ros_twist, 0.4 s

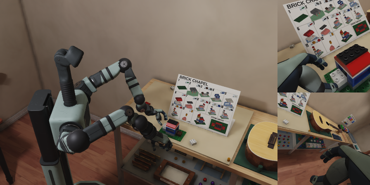R 513 -272 333, -1 0 -100, 100 8 -1, 45, tips 12 10 104, 19 68 105, 5 68 105, -8 34 55. L 568 218 72, 44 -28 -85, -56 -83 -1, 46, tips 14 -9 104, 21 -67 105, 6 -68 105, -9 -35 51. Base. Camera 426 -1229 1335, -1 81 -58, 100 -1 -2

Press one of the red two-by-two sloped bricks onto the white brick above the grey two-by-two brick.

right_twist: {linear: {x: 0.000, y: 0.002, z: 0.001}, angular: {x: 0.00, y: 0.00, z: 0.00}}
right_gripper: {position: 0.045}
right_thumb: {thumb_x: 0.000, thumb_y: 0.000, thumb_z: 0.000}
right_index: {index_x: 0.000, index_y: 0.000, index_z: 0.000}
right_middle: {middle_x: 0.000, middle_y: 0.000, middle_z: 0.000}
right_ring: {ring_x: 0.000, ring_y: 0.000, ring_z: 0.000}
left_twist: {linear: {x: -0.039, y: 0.113, z: 0.011}, angular: {x: 0.08, y: 0.07, z: -0.62}}
left_gripper: {position: 0.047}
left_thumb: {thumb_x: -0.001, thumb_y: -0.003, thumb_z: 0.000}
left_index: {index_x: -0.002, index_y: -0.001, index_z: 0.000}
left_middle: {middle_x: 0.000, middle_y: 0.000, middle_z: 0.000}
left_ring: {ring_x: 0.002, ring_y: 0.003, ring_z: 0.008}
cmd_vel: {linear: {x: 0.000, y: 0.000}, angular: {z: 0.000}}
